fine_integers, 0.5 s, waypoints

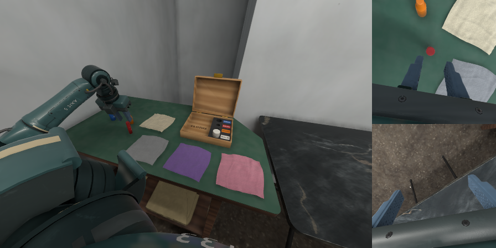R 378 -401 181, 0 0 -100, 0 100 0, 110. L 268 580 105, 25 18 -95, 56 -83 -1, 37. Base. Head 41 35. Camera 95 58 412, 61 54 -58, 66 -75 0
37797,-40130,18079,-4,31413,2,11000,26763,58012,10511,-28792,-8767,-4546,3663,0,0,0,7203,6194

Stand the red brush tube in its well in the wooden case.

37793,-40138,18069,-4,31416,5,11000,26519,58331,10398,-28768,-8804,-4441,3663,5,-11,-6,7201,6195
